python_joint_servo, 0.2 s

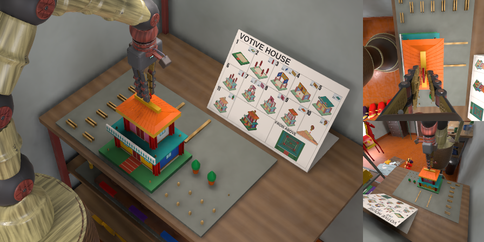R joints -2 3 31 98 1 48 -85, 538 24 289, -1 1 -100, 100 -6 -1, 18. Torso joints 257. Base. Camera -306 -777 1461, 52 41 -75, 62 -78 0
arm.servo_j([-0.040, 0.051, 0.541, 1.712, 0.011, 0.843, -1.477])
arm.gripper.move(0.018)
torso.move(0.257)
base.move(0.000, 0.000, 0.000)

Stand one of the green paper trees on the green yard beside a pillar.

arm.servo_j([-0.039, 0.031, 0.515, 1.705, 0.009, 0.898, -1.464])
